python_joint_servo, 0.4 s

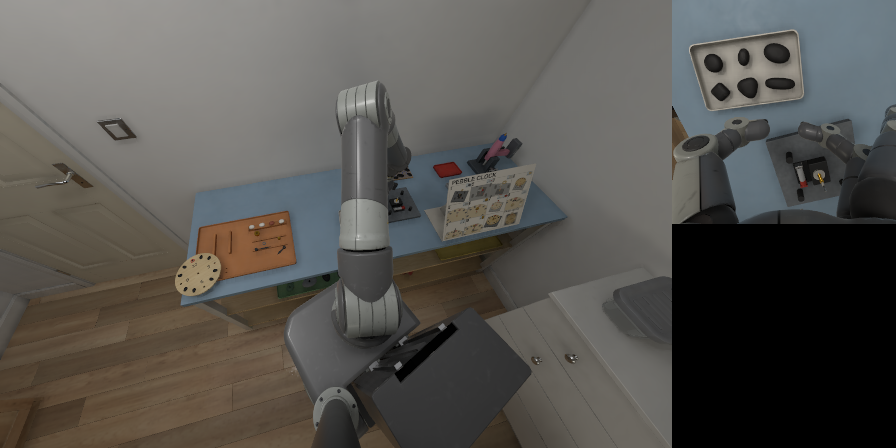R joints 30 52 -27 99 35 54 -62, 456 -387 116, 13 17 -98, 77 -63 0, 34, tips 0 -30 158, 30 125 157, 0 28 160, -30 125 157. Torso joints 882. Base. Head -34 57. Camera -2 117 939, 46 -31 -83, -56 -83 0
arm.servo_j([0.522, 0.913, -0.470, 1.720, 0.607, 0.944, -1.076])
arm.gripper.move(0.034)
arm.move_thumb(0.000, -0.030, 0.158)
arm.move_index(0.030, 0.125, 0.157)
arm.move_middle(0.000, 0.028, 0.160)
arm.move_ring(-0.030, 0.125, 0.157)
torso.move(0.882)
base.move(0.000, 0.000, 0.000)
head.move(-0.592, 0.988)

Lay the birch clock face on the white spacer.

arm.servo_j([0.296, 0.799, -0.491, 1.983, 0.820, 0.737, -0.808])
arm.move_thumb(0.000, -0.029, 0.158)
arm.move_index(0.030, 0.126, 0.157)
head.move(-0.590, 0.987)
